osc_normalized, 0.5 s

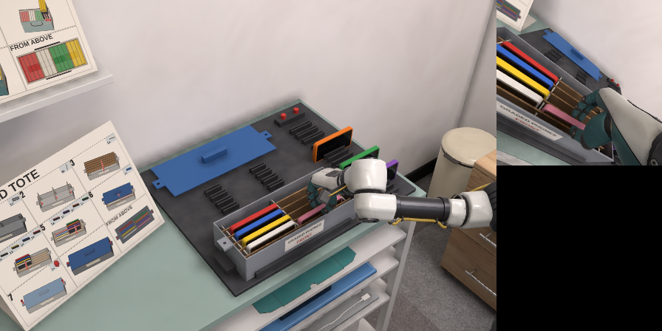R 480 -418 89, 4 -7 -100, 49 -87 8, 15, tips 16 33 123, 25 63 125, 8 63 125, -10 41 58, -21 38 54. Base. Camera 720 555 1106, -5 -74 -67, -100 7 -1

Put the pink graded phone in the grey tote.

[-0.031, -0.157, 0.206, 0.000, 0.000, 0.000, 0.61, 0.001, -0.007, -0.003, -0.006, -0.001, 0.000, 0.000, 0.000, 0.000, 0.002, -0.003, 0.013, 0.000, 0.000, 0.000, 0.000, 0.000, 0.000]
